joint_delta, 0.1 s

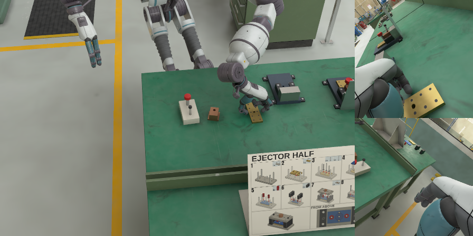R joints 55 143 -34 112 -32 33 160, 539 -605 264, 0 0 -100, 100 0 0, 119, tips 21 -14 152, 30 130 154, 6 130 155. L joints 135 4 -110 62 78 -102 131, 905 -17 9, 1 0 -100, -25 -97 0, 36, tips 22 -19 141, 23 -97 143, 9 -54 93. Torso joints 272. Base. Camera 1982 -800 1326, -65 25 -72, 39 92 -2

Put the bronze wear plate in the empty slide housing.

R499500501500500500500500 L498500500501500501501497t502496495i501503495m500499500 B500500500
